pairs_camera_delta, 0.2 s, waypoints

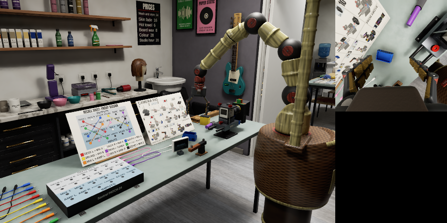R 194 8 1628, -4 94 33, 100 6 -6, 110. Base. Camera 629, -1 -96 -27

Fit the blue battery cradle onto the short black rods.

position x=-24 y=+44 z=+0 rotation rx=-1.6 ry=+6.4 rz=+1.1 | base forward=+0 left=+0 turn_left=+0.1
